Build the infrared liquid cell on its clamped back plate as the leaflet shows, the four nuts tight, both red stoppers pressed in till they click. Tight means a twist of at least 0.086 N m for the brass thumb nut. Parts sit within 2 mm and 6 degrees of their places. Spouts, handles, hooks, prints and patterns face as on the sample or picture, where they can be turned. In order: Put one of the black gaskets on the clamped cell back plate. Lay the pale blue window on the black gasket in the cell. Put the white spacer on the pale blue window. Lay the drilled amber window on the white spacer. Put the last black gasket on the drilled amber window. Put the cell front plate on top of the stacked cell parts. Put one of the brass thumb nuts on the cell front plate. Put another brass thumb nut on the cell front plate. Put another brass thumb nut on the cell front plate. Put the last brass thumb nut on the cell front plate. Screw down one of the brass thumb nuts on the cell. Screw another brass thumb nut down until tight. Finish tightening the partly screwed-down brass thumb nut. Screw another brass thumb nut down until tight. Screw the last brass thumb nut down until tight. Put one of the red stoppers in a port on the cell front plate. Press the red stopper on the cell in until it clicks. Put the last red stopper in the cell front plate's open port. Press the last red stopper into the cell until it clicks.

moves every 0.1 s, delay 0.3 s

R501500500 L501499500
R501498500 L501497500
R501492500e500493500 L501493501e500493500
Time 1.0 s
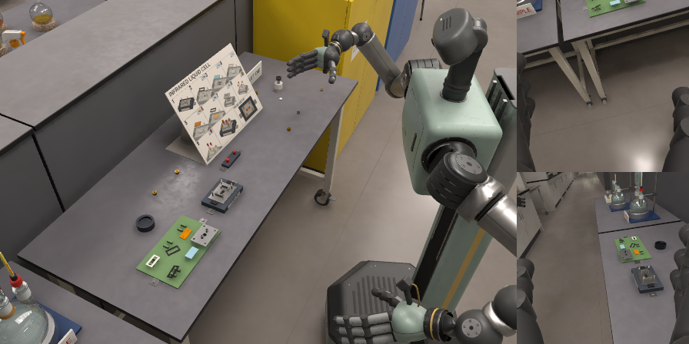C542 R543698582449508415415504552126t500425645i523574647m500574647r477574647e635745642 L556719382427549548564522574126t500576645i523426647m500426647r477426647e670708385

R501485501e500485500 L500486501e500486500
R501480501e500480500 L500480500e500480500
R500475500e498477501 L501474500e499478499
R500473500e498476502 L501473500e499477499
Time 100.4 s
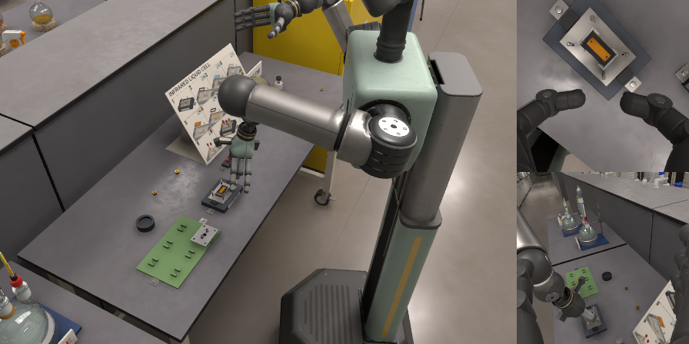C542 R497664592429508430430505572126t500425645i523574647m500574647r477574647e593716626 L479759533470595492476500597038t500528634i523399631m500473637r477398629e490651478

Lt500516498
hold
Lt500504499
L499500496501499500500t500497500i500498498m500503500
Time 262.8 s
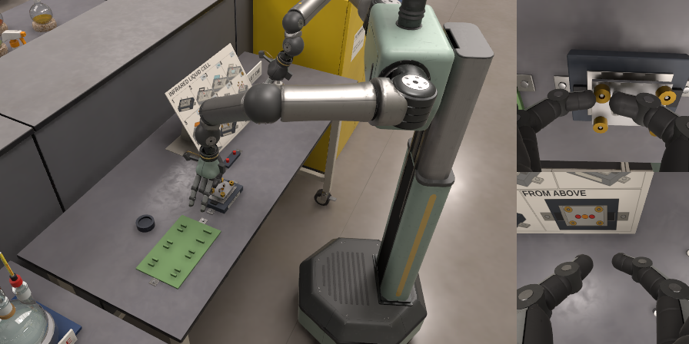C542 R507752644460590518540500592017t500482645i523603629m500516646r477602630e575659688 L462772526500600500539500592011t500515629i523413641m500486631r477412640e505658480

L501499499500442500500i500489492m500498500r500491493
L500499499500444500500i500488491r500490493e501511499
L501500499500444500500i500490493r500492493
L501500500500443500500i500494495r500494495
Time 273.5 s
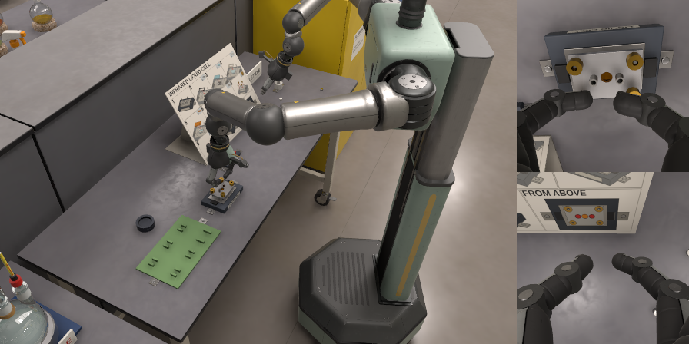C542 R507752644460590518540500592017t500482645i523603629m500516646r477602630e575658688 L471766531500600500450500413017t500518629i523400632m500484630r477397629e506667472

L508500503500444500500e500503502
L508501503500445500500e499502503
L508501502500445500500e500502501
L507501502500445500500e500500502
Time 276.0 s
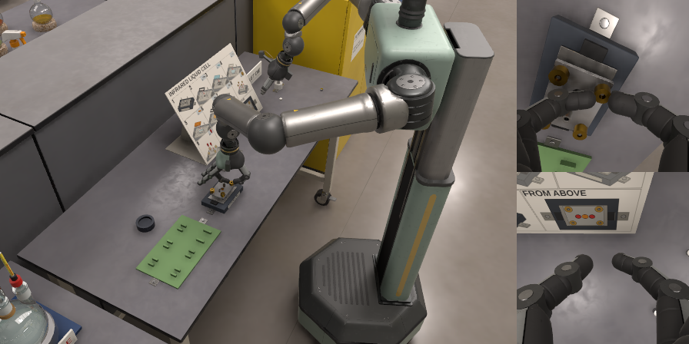C542 R507752644460590518540500592017t500482645i523603629m500516646r477602630e575658688 L478772534500600501598500481009t500513629i523401632m500486631r477397629e507673472

L502499498500559500500i500506505r500506505
L502500498500559500500i500506504
L501500498500559501500i500503502r500501501e498484510
L501500498500559501500i500500499
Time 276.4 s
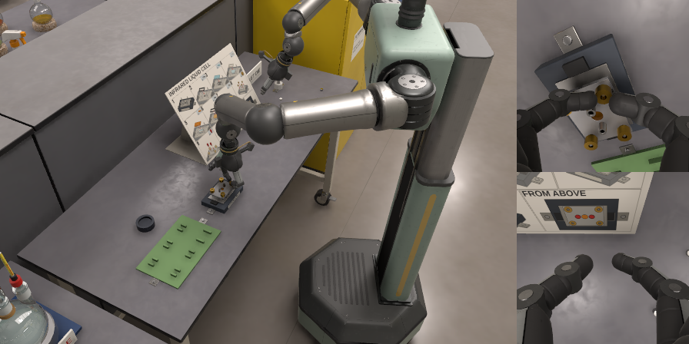C542 R507752644460590518540500592017t500482645i523603629m500516646r477602630e575658688 L477772534500600501549501413009t500514628i523405635m500488630r477404635e506667475

L501500498500559500500i500501501
L501500498501559500500i500503501e500484513
L501500498501558501500i500504502
L501500499500556501500i500501501
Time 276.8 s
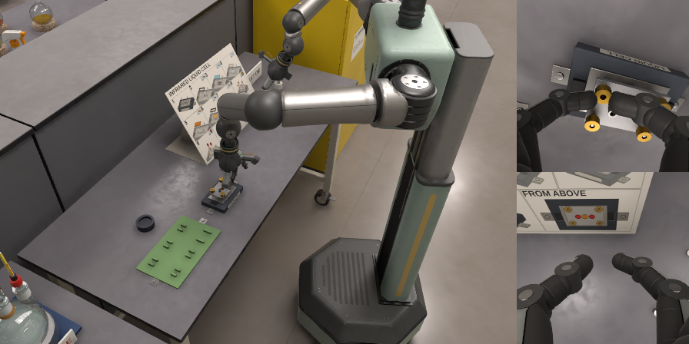C542 R507752644460590518540500592017t500482645i523603629m500516646r477602630e575658688 L478772534500600500464500407009t500514628i523410639m500488630r477407637e505660478

L501500498500557501500i500501501e500492509
L501500498500557500500e500496505
L501500498500556500500i500500499e500499504
L501500499500556501500i500500499e500502501
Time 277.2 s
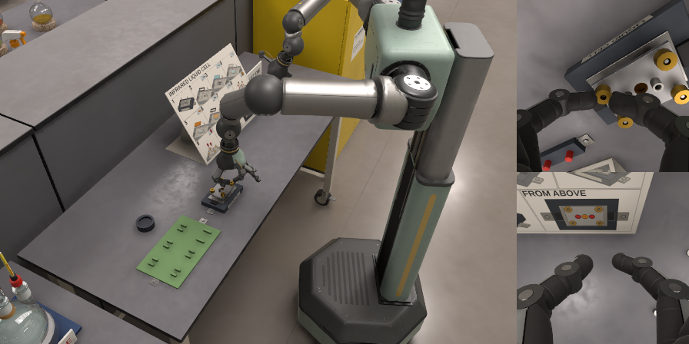C542 R507752644460590518540500592017t500482645i523603629m500516646r477602630e575659688 L478772534500600500406500467009t500514628i523412640m500488630r477407637e505653483

L501500499501555501500i500501500e500503500
L501500499501555500500e500500501
L501500499500555500500e499503502
L501500499500556501500e499503501
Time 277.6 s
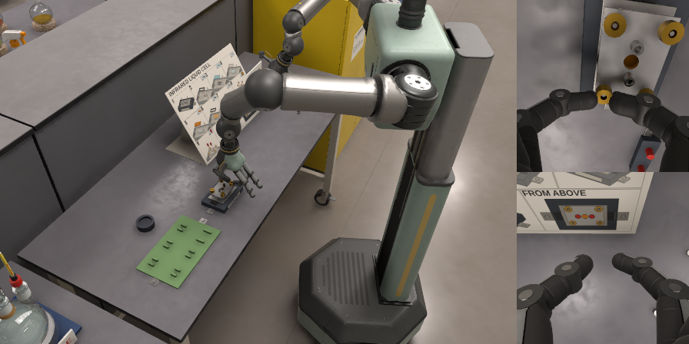C542 R507752644460590518540500592017t500482645i523603629m500516646r477602630e575659688 L478772534500600500419500558009t500514628i523413640m500488630r477407637e506651484

L501500499501556501500e500502501
L501500499501556501500e500502501
L501500499500556501500e500502502
L501500500500556500500
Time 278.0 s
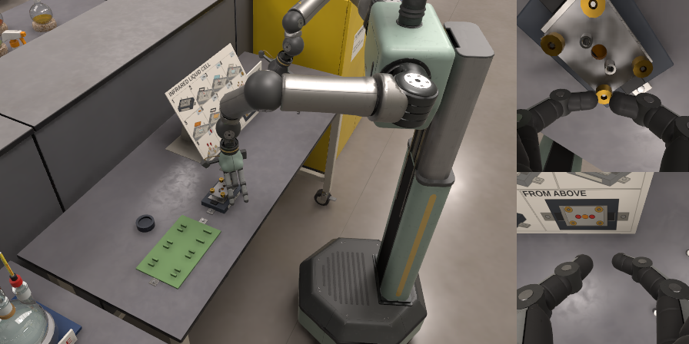C542 R507752644460590518540500592017t500482645i523603629m500516646r477602630e575658688 L478773534500600500488500599009t500515628i523414641m500488630r477407637e505651484

L501500500500558500500
L501500499501548501500
L502499499501524501500
L502499499500507500500
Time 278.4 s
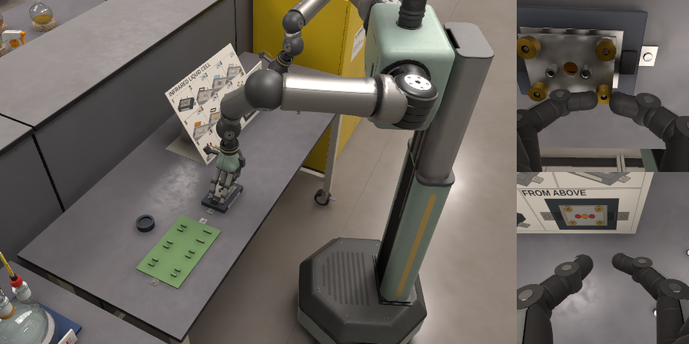C542 R507752644460590518540500592017t500482645i523603629m500516646r477602630e575658688 L478773534500600500557500582009t500515628i523414641m500488630r477407637e505650485

hold
hold
L501500499500498500500t500499499m500502499e499506497
L501499499500492500500t500499500m500501500e498513492
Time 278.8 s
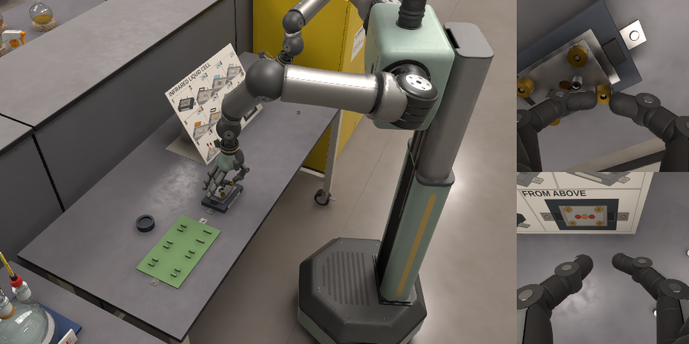C542 R507752644460590518540500592017t500482645i523603629m500516646r477602630e575658688 L478773534500600500587500549009t500514628i523414641m500488630r477407637e506647488

L502498499500473500500t500501500m500499500
L502498499500453500500e498525479
L501498499500443500500t500502500m500499500
L501499498500441499500t500503500m500499499
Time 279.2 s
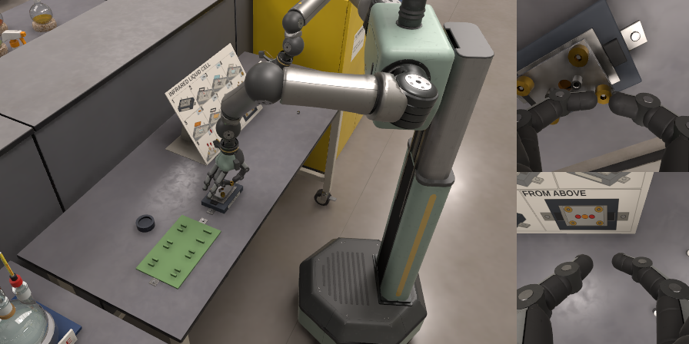C542 R507752644460590518540500592017t500482645i523603629m500516646r477602630e575658688 L478772534500600500582500558009t500514628i523414641m500488631r477407637e505650485

L500499499500441500500t500503500i500494496m500497500r500497497
L500500499499441500500i500490494r500494495
L501499499499442500500i500489493r500496496
L501499500500441500500i500491493r500495496e501514496
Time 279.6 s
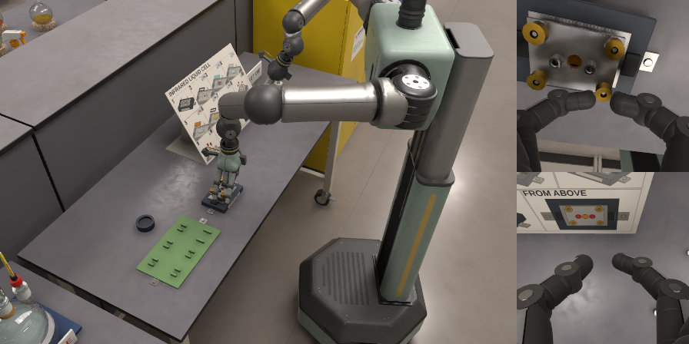C542 R507752644460590518540500592017t500482645i523603629m500516646r477602630e575658688 L478772534500600501522499597012t500516628i523414641m500486631r477407637e505658478

L501500499500442500500i500493494e501509498
L501500499500442500500
L501499499500441500500i500496497r500496497
L501499499500441499500r500496497
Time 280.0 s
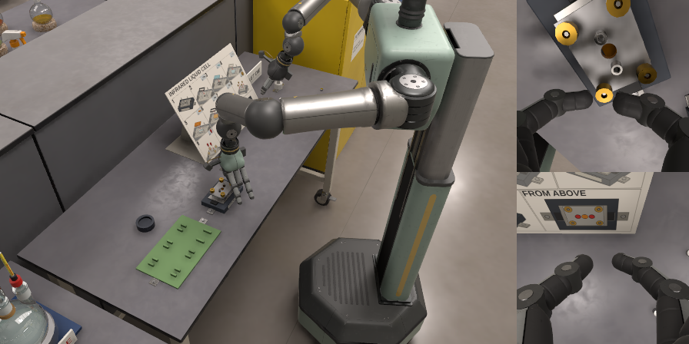C542 R507752644460590518540500592017t500482645i523603629m500516646r477602630e575658688 L478772534500600500439500579016t500518628i523403634m500484631r477406636e506665475

L501499499500442499500r500496497
L501500499499442500500r500496496
L501500499499442500500r500496496e501507501
L501499500500442500500r500497497e500501501
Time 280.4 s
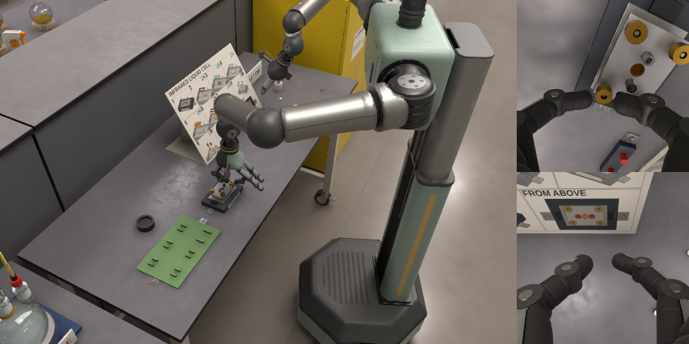C542 R507752644460590518540500592017t500482645i523603629m500516646r477602630e575658688 L478772534500600500400500503016t500518628i523397629m500484631r477402633e507671473

L501498500500442500500e500501501
L501499499500441500500e500500501
L501500499500441500500e500500501
L501499499500441500500e499499503
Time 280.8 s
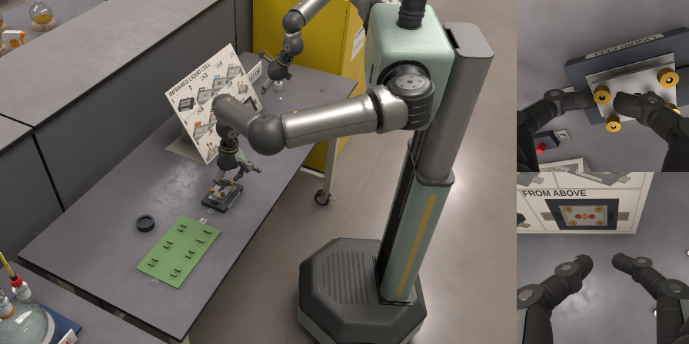C542 R507752644460590518540500592017t500482645i523603629m500516646r477602630e575658688 L477772534500600500434500425017t500518628i523397629m500484631r477398630e507675472

L501499499500441499500e500502502
L501499499500442500500e499499503
L501500499500441500500e500501501
L501500500500442500500t500499501m500502500e499500504
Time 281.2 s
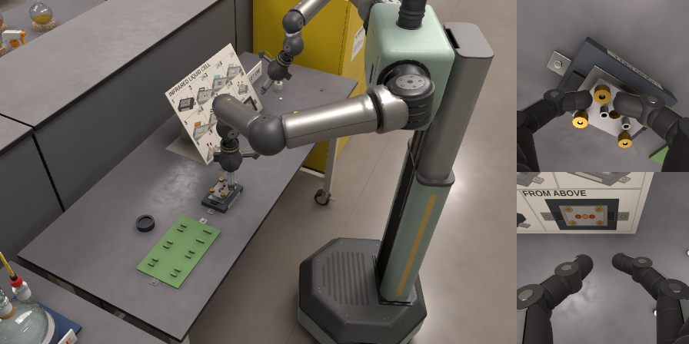C542 R507752644460590518540500592017t500482645i523603629m500516646r477602630e575658688 L478772534500600500516500401017t500518628i523397629m500484631r477398629e507675472

L501501499500442499500t500495501m500505500
L501501499500446500500e501508501
L501501498500467500500t500495500m500505500
L502499499500495500500t500496500m500501500
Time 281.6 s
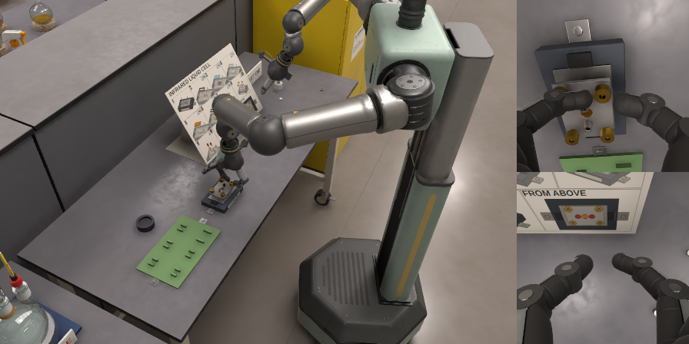C542 R507752644460590518540500592017t500482645i523603629m500516646r477602630e575658688 L478772534500600500586500450016t500518628i523397629m500484631r477398629e507675472

L502500499500525500500t500500499i500501501m500503499r500501501
L501500499500548500500t500499498i500504504m500505497r500505504
L501500499500558500500i500506505r500506505
L501500499501559500500i500506505r500506505e497485505
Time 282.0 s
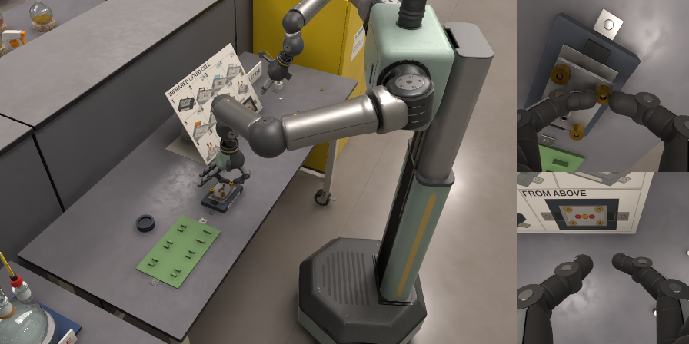C542 R507752644460590518540500592017t500482645i523603629m500516646r477602630e575658688 L477772534500600500600500495009t500514630i523397629m500487631r477398629e508676472

L502500499501559500500t500498499i500505504r500506505
L502500498501559501500r500507505
L502500498500558501500r500507505e498485507
L502500498500559501500i500499499
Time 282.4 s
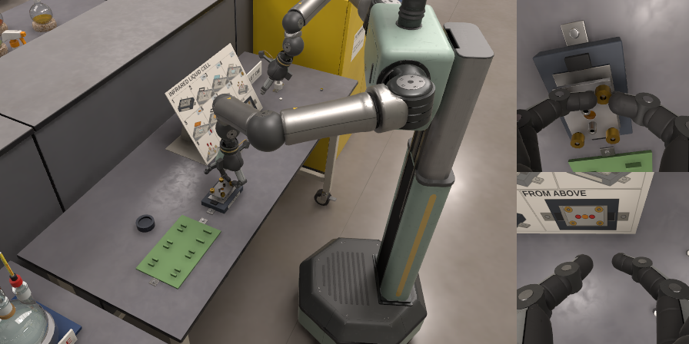C542 R507752644460590518540500592017t500482645i523603629m500516646r477602630e575659688 L477772534500600500558500419009t500514629i523405636m500488630r477403634e506670474

L501500499500558500500i500499499m500505498r500504503
L501500499500559500500e498486511
L501500498501558500500
L501500499501558500500r500500499
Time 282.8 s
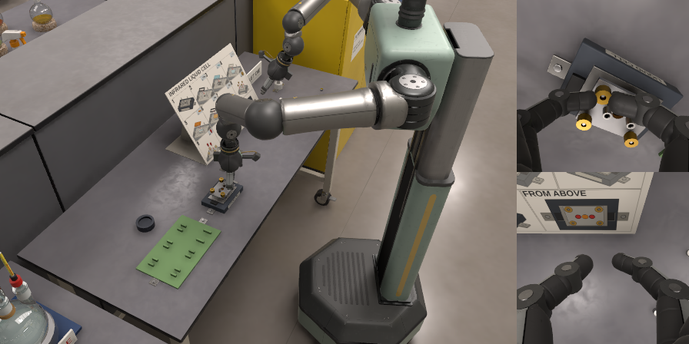C542 R507752644460590518540500592017t500482645i523603629m500516646r477602630e575658688 L478772534500600500486500401009t500514629i523408638m500487630r477410639e506665476

L501500499500559501500e499483512
L501500499500559501500
L501500499500557501500r500501501
L501500499501557500500e501490510
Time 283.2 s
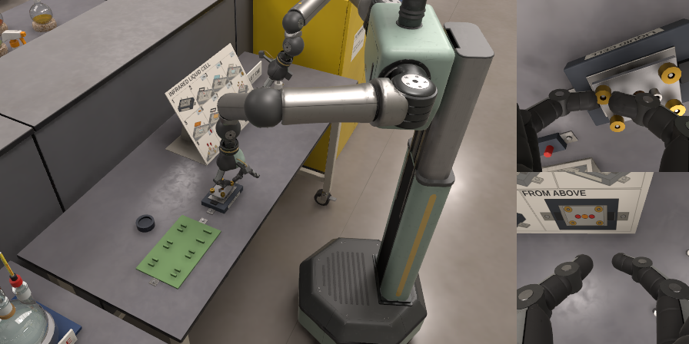C542 R507752644460590518540500592017t500482645i523603629m500516646r477602630e575658688 L478773534500600500409501458009t500514629i523410639m500488630r477413640e505656480

L501500499501557500500e500499503
L501499499500557501500e500499502
L501500499500556501500e500500503
L501500499500555500500e500501503
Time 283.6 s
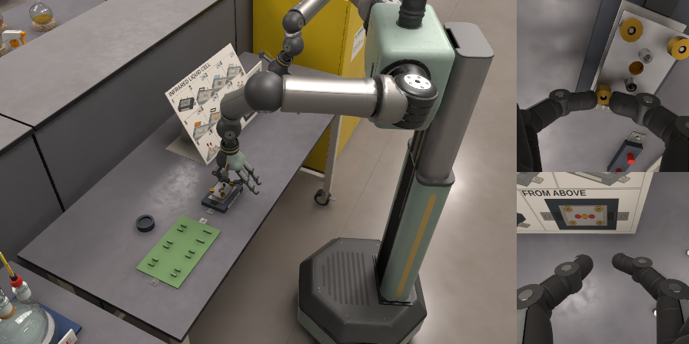C542 R507752644460590518540500592017t500482645i523603629m500516646r477602630e575659688 L478773534500600500405500531009t500514629i523410639m500488630r477412640e505652484

L501500499500555500500e499503500
L501500499501555501500e500501500
L501500499501556501500e500502501
L501500499500557501500e500501502
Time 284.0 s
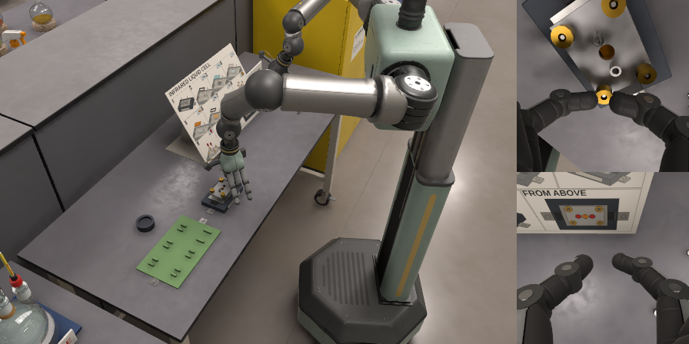C542 R507752644460590518540500592017t500482645i523603629m500516646r477602630e575659688 L478773534500600500461500592009t500515629i523410639m500488630r477414641e505651484

L501500500500556500500e500499504
L502500500500557500500
L502500499500545500500
L502500499500522500500
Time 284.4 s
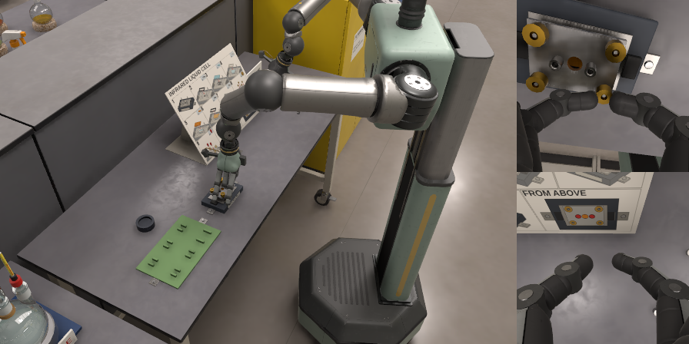C542 R507752644460590518540500592017t500482645i523603629m500516646r477602630e575659688 L478773534500600500551500586009t500515629i523410639m500488630r477414641e505651485

hold
hold
L501499499500500500500
hold
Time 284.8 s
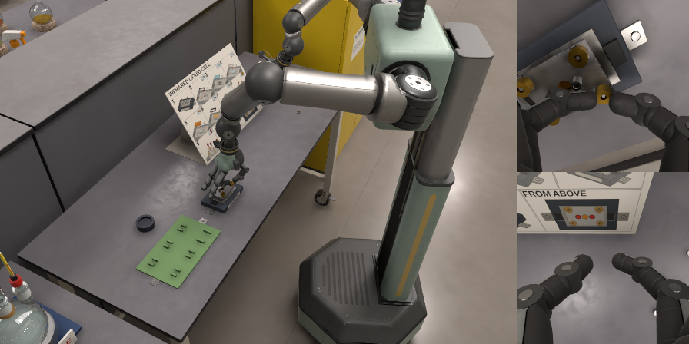C542 R507752644460590518540500592017t500482645i523603629m500516646r477602630e575659688 L478773534500600500587500550009t500514629i523410639m500488630r477414641e506648487

hold
hold
L501499499501498500500
L502499499501492500500t500499500i500499499m500502500e499508492
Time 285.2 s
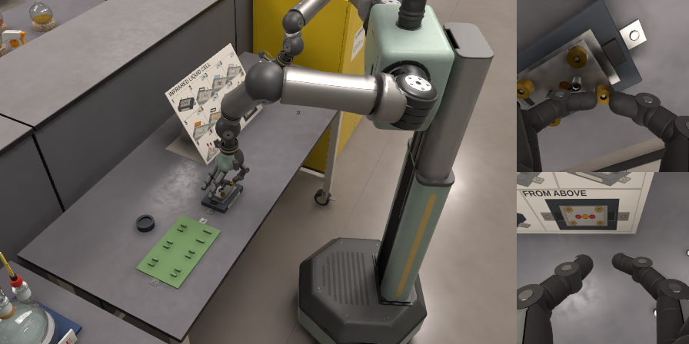C542 R507752644460590518540500592017t500482645i523603629m500516646r477602630e575659688 L478773534501600500587500549009t500514629i523410639m500488630r477414641e506648488

L502498499500472500500t500501500i500499500m500499500e498517486
L502498499500453500500
L501498499500443500500t500502500m500499499
L501499499499441500500t500502500i500499500m500499499
L501499499499440500500t500503500i500494496m500497500r500493495
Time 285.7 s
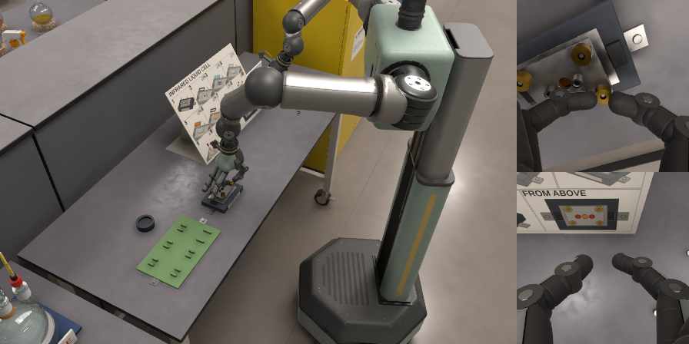C542 R507752644460590518540500592017t500482645i523603629m500516646r477602630e575659688 L478772534500600500577499564009t500514629i523411640m500487631r477414641e506651484

L501500499500442500500i500492494r500489492
L501500499500442500500i500491493r500488491
L501499499500442499500i500492494r500490493
L501499499500442499500r500493495e501512497
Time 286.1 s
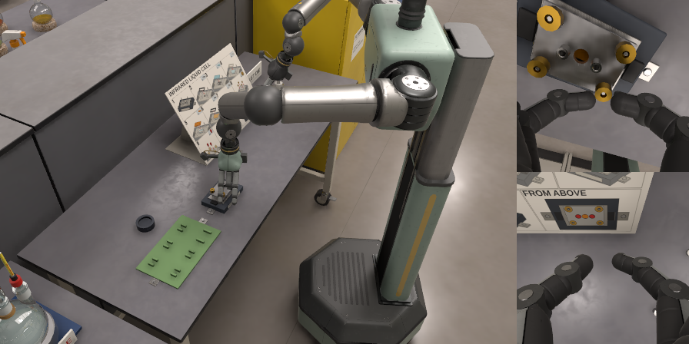C542 R507752644460590518540500592017t500482645i523603629m500516646r477602630e575659688 L478772534500600500500500600013t500516629i523408638m500486630r477413640e505659478

L501500499500441500500i500497497e501507498
L501500500500441500500
L501499499499442500500r500500499
L501499498499441499500i500499499
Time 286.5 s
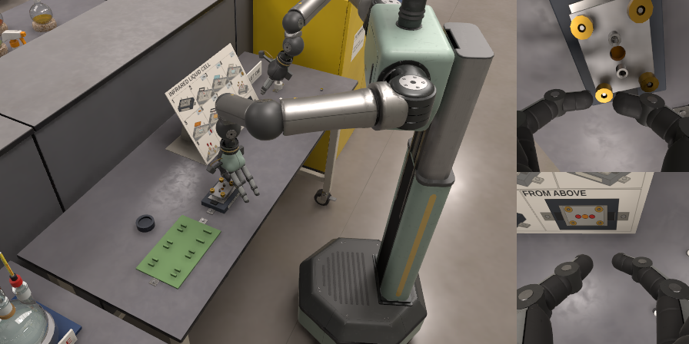C542 R507752644460590518540500592017t500482645i523603629m500516646r477602630e575659688 L478772534501600500423500564016t500518629i523400631m500484630r477399631e506666475

L501499499500442500500r500498498
L501500499500441500500
L501500499500441500500e501510501
L501499499500441500500e499500503
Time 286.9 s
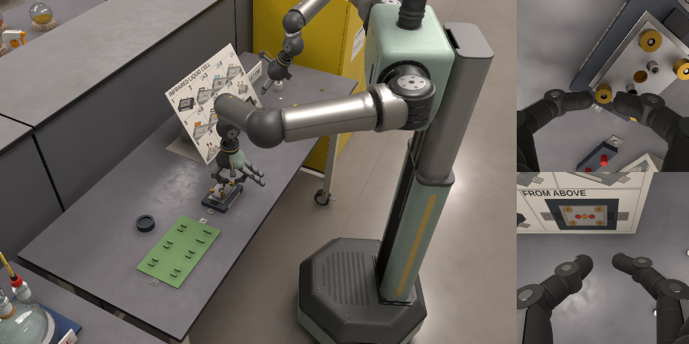C542 R507752644460590518540500592017t500482645i523603629m500516646r477602630e575659688 L478772534500600500402500482016t500518629i523398629m500484630r477400632e507671473

L501498500500441500500e499498503
L501499500500441499500e500501502
L501500499500441499500e499501504
L501499499499442500500e500500502
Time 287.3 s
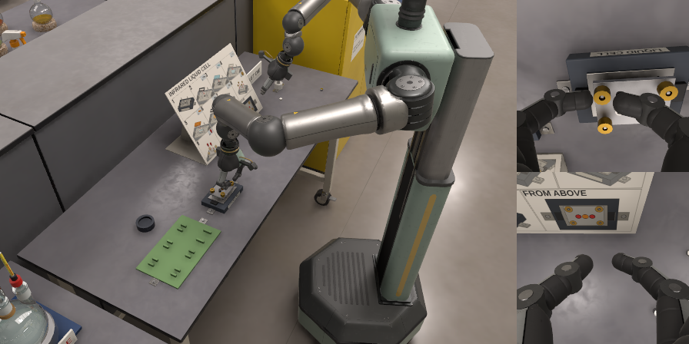C542 R507752644460590518540500592017t500482645i523603629m500516646r477602630e575659688 L478772534500600500452500412016t500518629i523398629m500484630r477399631e507675472

L501499499500442500500e499501503
L501500499500442500500e500499501
L501501499500441500500t500498500m500501500r500499499e500502502
L501501499500441500500t500495500m500505500
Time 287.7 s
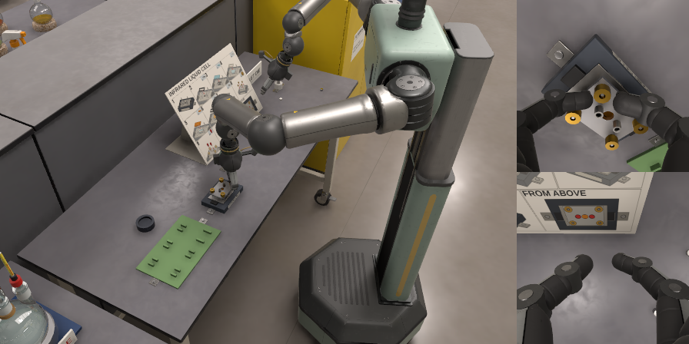C542 R507752644460590518540500592017t500482645i523603629m500516646r477602630e575659688 L477772534500600500537500407016t500518629i523397629m500484630r477399630e507675472

L501501499500445500500
L501500499500468500500t500496500m500505500r500498498
L502500499500495500500t500496500m500499500
L502500498500526500500t500500499i500501501m500502499r500498498e498491502
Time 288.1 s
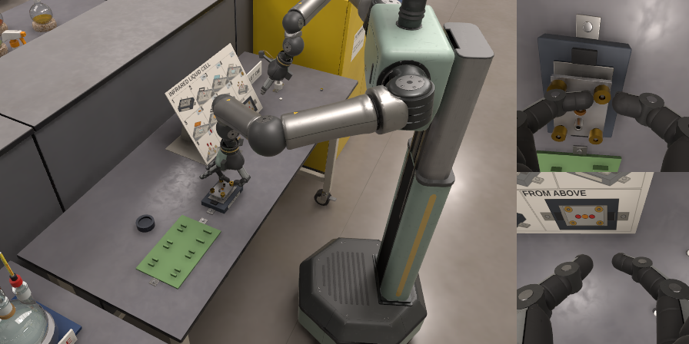C542 R507752644460590518540500592017t500482645i523603629m500516646r477602630e575659688 L478772534500600500595500470014t500516629i523397629m500485630r477399631e508677472

L501500498500548500500t500499499i500504504m500505498r500501500
L501500499500558500500t500500499i500506505m500506498r500503502
L501500499501559500500i500506505r500503503
L502500499501559500500i500506505r500502501e497485505
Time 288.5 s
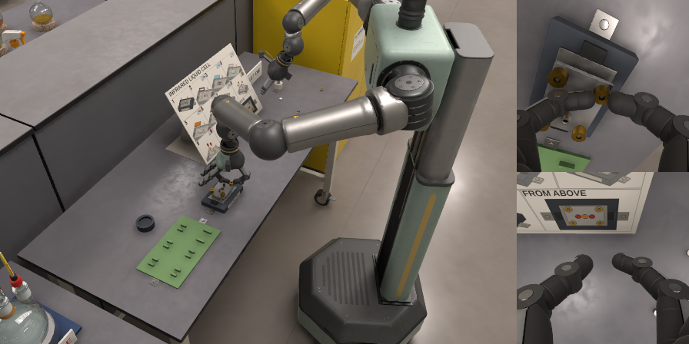C542 R507752644460590518540500592017t500482645i523603629m500516646r477602630e575659688 L478772534500600500596500472009t500513629i523398629m500486631r477400632e508676472

L502500499501559501500i500506505
L502500499500558501500i500506504r500501501
L502500499500558500500i500501501r500505503
L502500498500558500500e498484509
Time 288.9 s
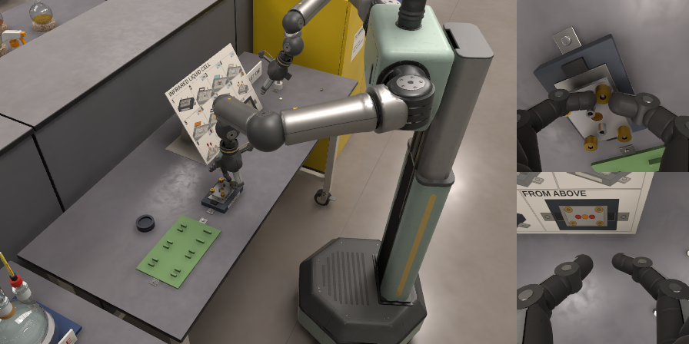C542 R507752644460590518540500592017t500482645i523603629m500516646r477602630e575659688 L477773534500600500549500413009t500514628i523404634m500487630r477405636e507671473

L502500498500559500500i500501500r500503502
L502500498500559501500i500500499r500503502
L501500498501559501500i500501500r500503502
L501500498501559500500i500504502r500503501e500484513
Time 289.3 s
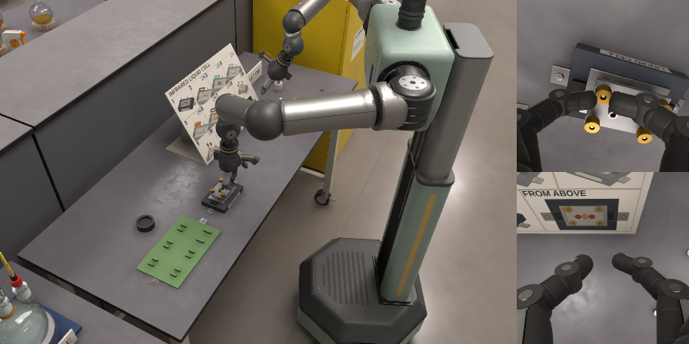C542 R507752644460590518540500592017t500482645i523603629m500516646r477602630e575659688 L478773534500600500465500406009t500514629i523406637m500488630r477410639e506665476

L501500498500559500500
L501500499500558501500
L501500499500558501500
L501500499500558500500e500493508
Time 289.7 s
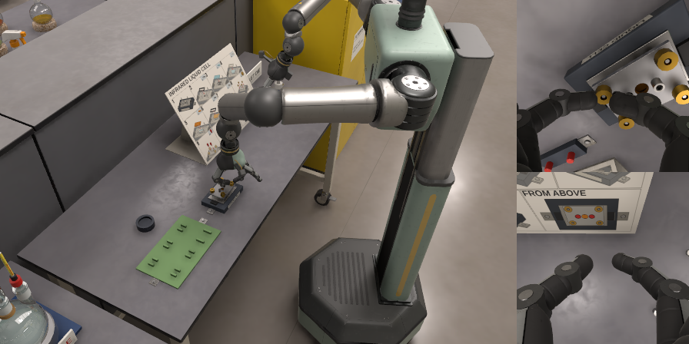C542 R507752644460590518540500592017t500482645i523603629m500516646r477602630e575659688 L478773534500600500402500479009t500515629i523410638m500488630r477413641e505656481

L501500499501556500500e500499502
L501500499501556500500e500499502
L501500499500557501500e500500503
L501500499500557501500e500501502
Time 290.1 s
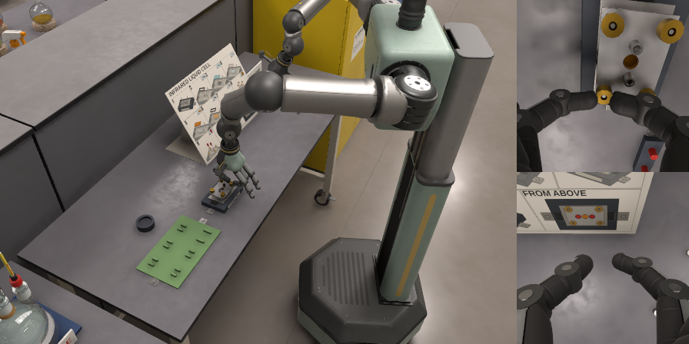C542 R507752644460590518540500592017t500482645i523603629m500516646r477602630e575659688 L478773534500600500420500560009t500515629i523412640m500488630r477413640e505652484

L501500499500556501500e500503500
L501500500500555500500e500501501
L501500500500555500500e499503500
L502500500501556500500
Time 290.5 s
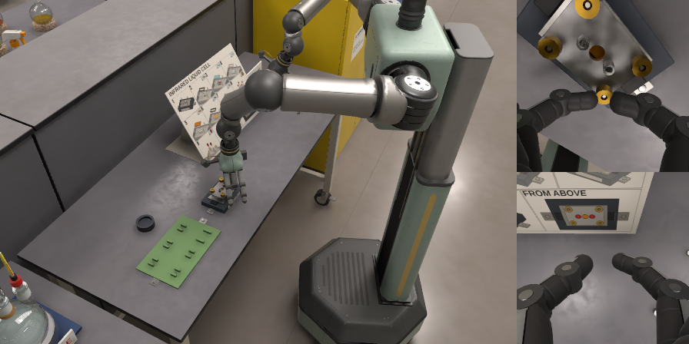C542 R507752644460590518540500592017t500482645i523603629m500516646r477602630e575659688 L478773533500600500483500598009t500515629i523412640m500488630r477413640e505651484

L502500500501558501500
L502500500500544501500i500501501r500500501
L502500499500520500500t500498499
Lr500501501
